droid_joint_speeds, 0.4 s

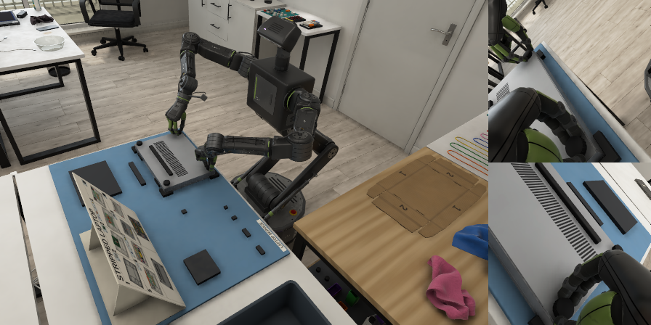R joints 111 50 -118 120 64 -48 58, 471 -146 55, 0 1 -100, 91 41 0, 18, tips 15 30 124, 24 63 125, 6 63 125, -10 43 56, -22 42 51. L joints 96 46 -100 90 128 -65 -66, 469 148 56, -1 -1 -100, 16 99 -1, 18, tips 15 -29 124, 24 -62 125, 6 -62 126, -10 -42 56, -22 -41 51. Torso joints 256. Base. Camera 983 1070 954, -46 -62 -64, -83 55 7

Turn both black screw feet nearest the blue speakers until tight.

[-0.13, -0.54, 0.21, -0.02, -0.10, -1.37, 2.04, 0.97, 0.001, 0.003, -0.003, 0.000, 0.000, 0.000, 0.000, 0.000, 0.000, 0.000, 0.000, 0.000, 0.000, 0.000, 0.000, -0.07, -0.62, 0.05, -0.79, 0.12, -1.22, -1.63, 0.97, 0.000, 0.000, 0.000, 0.000, 0.000, 0.000, 0.000, 0.000, 0.000, 0.000, 0.000, 0.000, 0.000, 0.000, 0.000, -0.006, 0.000, 0.000, 0.000]
